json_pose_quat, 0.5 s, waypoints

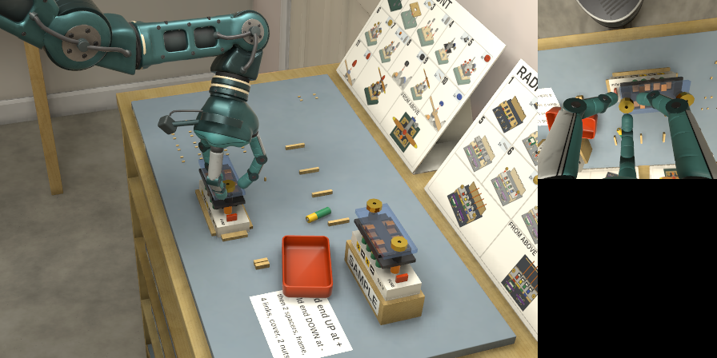R 506 -170 942, 0 0 -100, 89 47 0, 33, tips 0 -25 153, 21 12 152, -22 12 152. Base. Camera -174 -954 1737, 56 57 -61, 72 -69 2
{"arm": {"position": [0.506, -0.170, 0.942], "rotation": [0.001, -0.517, -0.856, 0.001], "gripper": 0.033, "thumb": [0.000, -0.025, 0.153], "index": [0.021, 0.012, 0.152], "middle": [-0.022, 0.012, 0.152]}, "base": [0.000, 0.000, 0.000]}

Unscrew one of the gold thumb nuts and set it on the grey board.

{"arm": {"position": [0.506, -0.171, 0.941], "rotation": [-0.001, -0.510, -0.860, -0.002], "gripper": 0.015, "thumb": [0.000, -0.016, 0.153], "index": [0.015, 0.009, 0.152], "middle": [-0.015, 0.009, 0.152]}}
